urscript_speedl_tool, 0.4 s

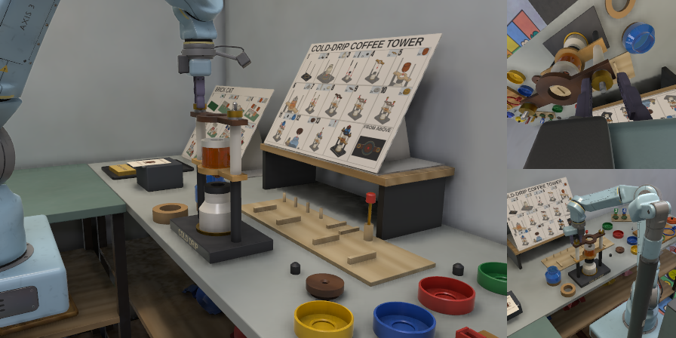R -110 65 950, 0 100 0, -23 0 97, 34. Camera 1146, 0 21 98, 100 0 0

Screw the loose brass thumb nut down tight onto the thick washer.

speedl(in_tool([-0.003, 0.001, 0.000, 0.00, 0.00, -0.08]), a=5)
rq_move(134)
